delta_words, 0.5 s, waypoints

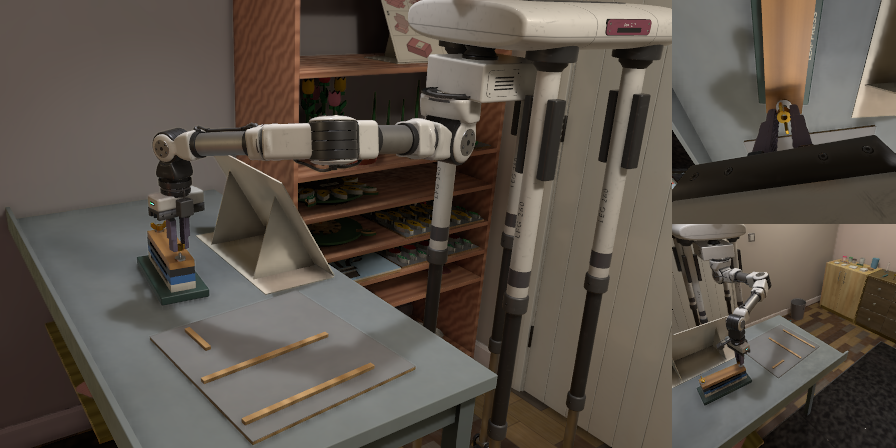R -329 547 1307, 0 100 0, 73 0 68, 17. Base. Camera 677, 1 35 94, 100 -3 0

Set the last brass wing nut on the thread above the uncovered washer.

R down 11 close 8 B500500500
